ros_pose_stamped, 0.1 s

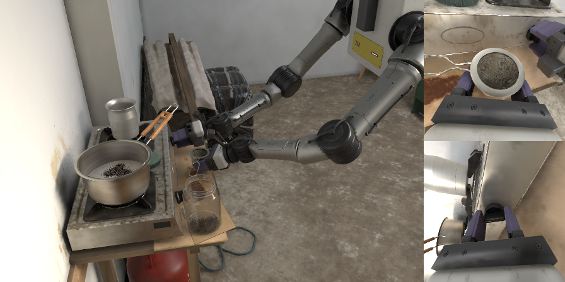R 760 -69 64, 98 -1 -22, -20 -46 -87, 38. L 689 70 45, 85 -36 -39, -39 -92 0, 64. Base. Camera 781 1258 823, -10 -86 -51, -99 14 -5
right_pose: {position: {x: 0.7602, y: -0.0687, z: 0.0635}, orientation: {x: -0.665, y: 0.408, z: -0.536, w: 0.323}}
right_gripper: {position: 0.0379}
left_pose: {position: {x: 0.6895, y: 0.0702, z: 0.0449}, orientation: {x: 0.818, y: -0.163, z: 0.541, w: 0.109}}
left_gripper: {position: 0.0640}
base: {forward: 0.0000, left: 0.0000, turn_left: 0.000}

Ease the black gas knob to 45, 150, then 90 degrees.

right_pose: {position: {x: 0.7603, y: -0.0687, z: 0.0638}, orientation: {x: -0.701, y: 0.345, z: -0.561, w: 0.273}}
right_gripper: {position: 0.0290}
left_pose: {position: {x: 0.6891, y: 0.0701, z: 0.0452}, orientation: {x: 0.818, y: -0.163, z: 0.541, w: 0.109}}
left_gripper: {position: 0.0560}
